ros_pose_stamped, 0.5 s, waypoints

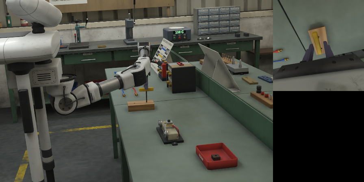R 667 457 131, 0 -1 -100, -5 -100 1, 34. Base. Camera 388 -1581 675, 11 96 -27, 99 -12 -5
pose: {position: {x: 0.6665, y: 0.4570, z: 0.1307}, orientation: {x: 1.000, y: -0.025, z: -0.001, w: 0.006}}
gripper: {position: 0.0337}
base: {forward: 0.0000, left: 0.0000, turn_left: 0.000}

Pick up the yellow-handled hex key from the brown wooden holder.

pose: {position: {x: 0.6664, y: 0.4574, z: 0.0808}, orientation: {x: 1.000, y: -0.023, z: 0.000, w: 0.004}}
base: {forward: 0.0000, left: 0.0003, turn_left: 0.000}
